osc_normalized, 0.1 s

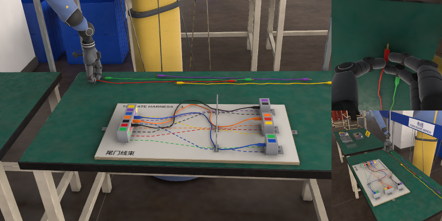R 56 -550 10, 0 0 -100, -69 72 0, 0, tips 0 -14 157, 15 12 160, -15 4 159. Base. Camera 1666 -1317 882, -68 51 -52, 62 78 -6

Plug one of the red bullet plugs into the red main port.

[-0.001, -0.001, 0.035, 0.000, 0.000, 0.000, 0.99, 0.000, 0.000, 0.000, 0.000, 0.000, 0.000, 0.000, 0.000, 0.000, 0.000, 0.000, 0.000]
